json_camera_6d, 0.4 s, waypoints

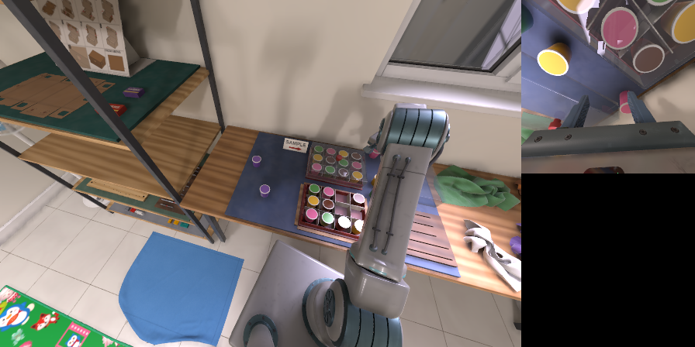R 554 -83 825, 31 41 85, -49 -70 52, 62. Base. Camera 724, 0 -59 -81
{"arm": {"position": [0.554, -0.083, 0.825], "rotation": [-0.811, 0.585, 0.016, -0.493, -0.698, 0.519], "gripper": 0.062}, "base": [0.000, 0.000, 0.000]}

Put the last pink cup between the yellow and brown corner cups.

{"arm": {"position": [0.611, -0.145, 0.884], "rotation": [-0.750, 0.643, 0.156, -0.493, -0.700, 0.517], "gripper": 0.062}, "base": [0.000, 0.000, 0.000]}
